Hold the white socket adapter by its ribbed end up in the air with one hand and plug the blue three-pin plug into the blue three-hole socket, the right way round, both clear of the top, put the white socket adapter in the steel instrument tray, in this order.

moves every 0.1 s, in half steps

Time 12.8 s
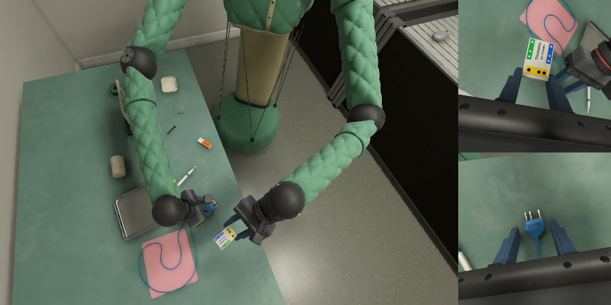C563 R490704302544587525549500413048e432638411 L509677278443579478436474573040e631661375

R502508506
R502506506
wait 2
R499496503500500500460
R499496503500500500460
R499496503500500500460
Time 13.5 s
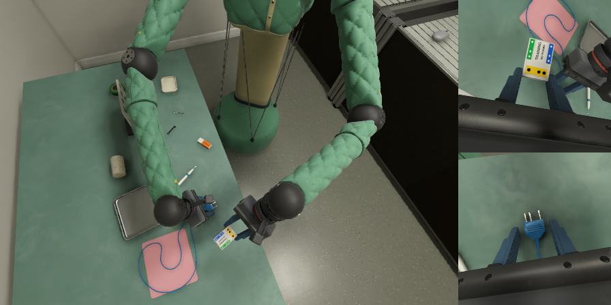C563 R490706303544587525549500413048e432639411 L509677278443579478436474573040e631661375

hold
hold
hold
R499496503500500500464
hold
hold
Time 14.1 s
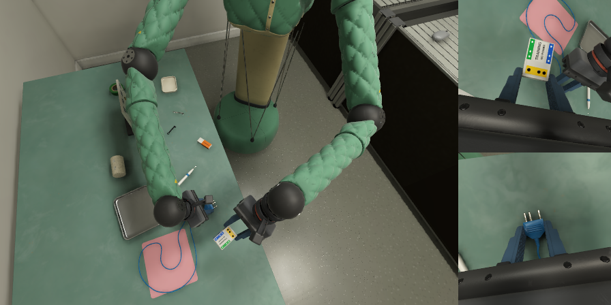C563 R490706303543587525549500413031e432639411 L509677278443579478436474573040e631661375

hold
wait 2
R500482504
R500468504500502500500
R500452500501506502500
R499446498501512502500
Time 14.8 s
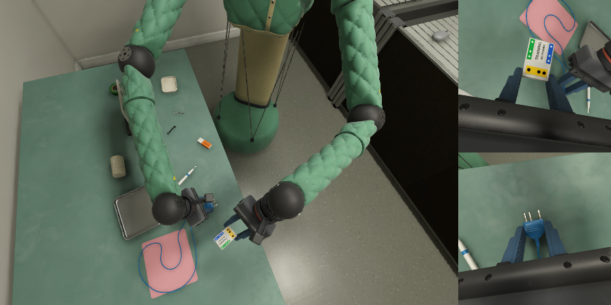C563 R491699303543587524546501411031e430637411 L509677278443579478436474573040e631661375

R498448494500522504500
R498458490500530506500
R499462487500534506500
R497466488500536506500
R497466488500538506500
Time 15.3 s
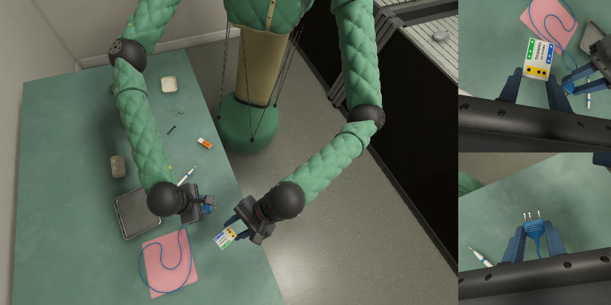C563 R490689299543589512518504402031e424633413 L509677278443579478436474573040e631661375

R498466490500536506500
R497466488501536508500
R497468488501536508500
R498470490500536506500
R496472491500536506500 L501496502
